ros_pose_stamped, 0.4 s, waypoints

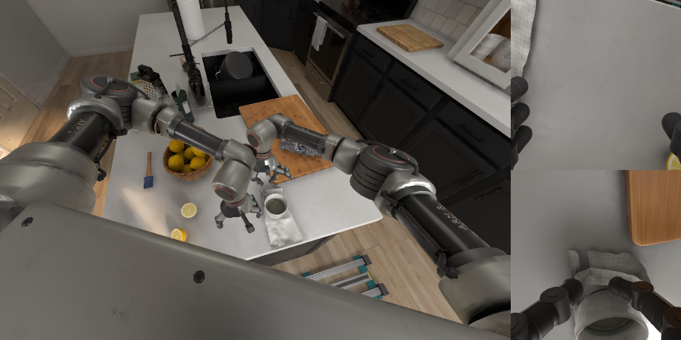R 501 75 69, -12 -14 -98, 49 -87 7, 20, tips 0 -20 145, 23 100 131, 0 18 146, -23 102 129. L 316 129 114, 0 0 -100, -65 76 0, 111, tips 0 66 145, 23 -63 147, 0 -63 147, -23 -63 147. Base. Head 15 56. Camera 119 18 722, 54 14 -83, 26 -97 0
right_pose: {position: {x: 0.5011, y: 0.0755, z: 0.0686}, orientation: {x: 0.964, y: 0.250, z: -0.074, w: 0.055}}
right_gripper: {position: 0.0203}
right_thumb: {thumb_x: 0.0000, thumb_y: -0.0199, thumb_z: 0.1450}
right_index: {index_x: 0.0230, index_y: 0.1004, index_z: 0.1311}
right_middle: {middle_x: 0.0000, middle_y: 0.0181, middle_z: 0.1462}
right_ring: {ring_x: -0.0230, ring_y: 0.1022, ring_z: 0.1290}
left_pose: {position: {x: 0.3160, y: 0.1287, z: 0.1143}, orientation: {x: -0.344, y: 0.939, z: 0.002, w: 0.000}}
left_gripper: {position: 0.1114}
left_thumb: {thumb_x: 0.0000, thumb_y: 0.0657, thumb_z: 0.1447}
left_index: {index_x: 0.0230, index_y: -0.0629, index_z: 0.1470}
left_middle: {middle_x: 0.0000, middle_y: -0.0634, middle_z: 0.1469}
left_ring: {ring_x: -0.0230, ring_y: -0.0631, ring_z: 0.1469}
base: {forward: 0.0000, left: 0.0000, turn_left: 0.000}
head: {pan: 0.260, tilt: 0.979}

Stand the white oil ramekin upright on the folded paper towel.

right_pose: {position: {x: 0.4936, y: 0.0840, z: 0.0514}, orientation: {x: 0.950, y: 0.295, z: -0.067, w: 0.069}}
right_gripper: {position: 0.0127}
right_thumb: {thumb_x: 0.0000, thumb_y: -0.0176, thumb_z: 0.1451}
right_index: {index_x: 0.0230, index_y: 0.1024, index_z: 0.1292}
right_middle: {middle_x: 0.0000, middle_y: 0.0161, middle_z: 0.1462}
right_ring: {ring_x: -0.0230, ring_y: 0.1032, ring_z: 0.1290}
left_pose: {position: {x: 0.3158, y: 0.1290, z: 0.1143}, orientation: {x: -0.344, y: 0.939, z: 0.002, w: 0.000}}
left_gripper: {position: 0.1116}
left_thumb: {thumb_x: 0.0000, thumb_y: 0.0656, thumb_z: 0.1448}
left_index: {index_x: 0.0230, index_y: -0.0632, index_z: 0.1469}
left_middle: {middle_x: 0.0000, middle_y: -0.0640, middle_z: 0.1468}
left_ring: {ring_x: -0.0230, ring_y: -0.0634, ring_z: 0.1469}
